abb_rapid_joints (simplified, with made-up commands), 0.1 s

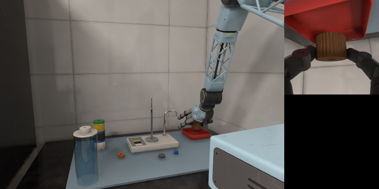R joints 19 54 0 102 1 -21 -84, 869 -279 90, 68 -24 -70, 40 91 8, 48, tips 0 -38 175, 30 98 175, 0 34 177, -30 99 175. Torso joints 605. Camera -33 414 415, 93 -35 -13, -36 -93 -1
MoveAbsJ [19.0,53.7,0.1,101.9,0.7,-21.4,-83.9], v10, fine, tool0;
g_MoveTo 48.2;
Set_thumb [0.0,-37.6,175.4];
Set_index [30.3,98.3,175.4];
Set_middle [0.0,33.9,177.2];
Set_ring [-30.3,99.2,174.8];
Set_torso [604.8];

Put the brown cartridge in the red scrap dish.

MoveAbsJ [18.8,54.7,0.0,102.0,0.7,-22.4,-83.8], v50, fine, tool0;
g_MoveTo 33.2;
Set_thumb [0.0,-18.2,170.4];
Set_index [30.3,98.2,175.4];
Set_middle [0.0,5.0,168.2];
Set_ring [-30.3,98.8,175.0];
